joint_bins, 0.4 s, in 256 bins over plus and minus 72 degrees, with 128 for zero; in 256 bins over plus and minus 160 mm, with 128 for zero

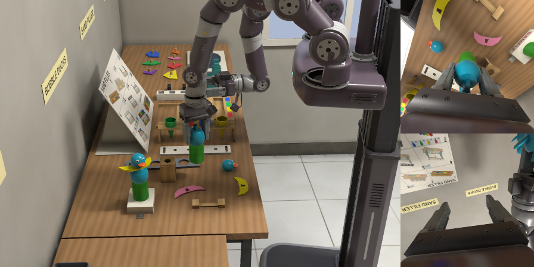R joints -23 43 69 80 0 -103 0, 470 -14 259, 92 39 1, -39 92 0, 84. L joints -6 45 29 89 0 17 -49, 447 149 155, 0 0 -100, 82 57 0, 55. Torso joints 862. Base. Camera 177 1563 963, 16 -86 -48, -99 -17 -1

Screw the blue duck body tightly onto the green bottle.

128 128 128 128 128 128 128 228 128 118 126 133 130 135 207 122 128 128 128 128
